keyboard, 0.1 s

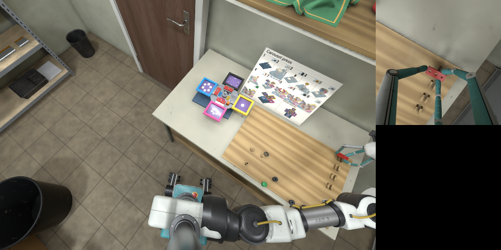R 851 906 160, 0 100 0, 81 0 -59, 36, tips 0 -39 199, 15 8 200, -15 8 200. Base. Camera 961, -1 93 36, 100 1 0

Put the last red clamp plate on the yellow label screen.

> a25 r5 w14 e2 x15
